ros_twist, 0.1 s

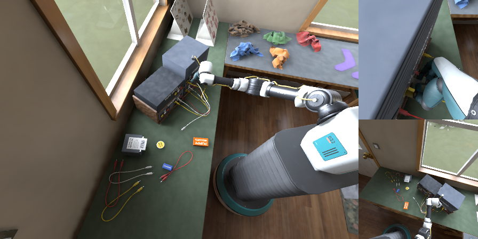R 429 -687 145, 55 -5 -83, -67 -62 -41, 0, tips 16 37 106, 18 58 108, 6 45 63, -10 43 56, -22 42 51. Base. Camera 715 83 1054, -13 -46 -88, -98 21 3

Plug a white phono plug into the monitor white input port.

twist: {linear: {x: -0.014, y: 0.014, z: -0.009}, angular: {x: -0.02, y: 0.01, z: 0.08}}
gripper: {position: 0.000}
thumb: {thumb_x: 0.000, thumb_y: 0.000, thumb_z: 0.000}
index: {index_x: 0.000, index_y: 0.000, index_z: 0.000}
middle: {middle_x: 0.000, middle_y: 0.000, middle_z: 0.000}
ring: {ring_x: 0.000, ring_y: 0.000, ring_z: 0.000}
little: {little_x: 0.000, little_y: 0.000, little_z: 0.000}
cmd_vel: {linear: {x: 0.000, y: 0.000}, angular: {z: 0.00}}
